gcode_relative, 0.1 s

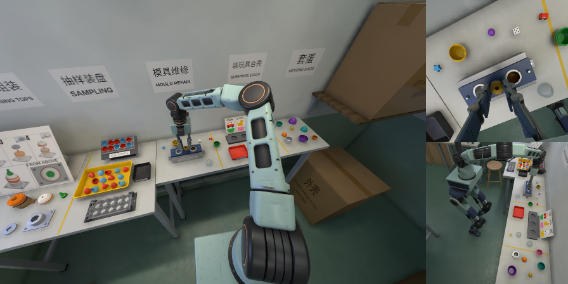R 572 196 884, 0 0 -100, -6 -100 0, 28. Base. Head -9 46. Camera 0 123 1495, 69 -10 -72, -15 -99 0

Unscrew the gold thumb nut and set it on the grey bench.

G91 G1 X0.0 Y0.0 Z0.0 A0.0 B0.0 C-0.2 S38.4
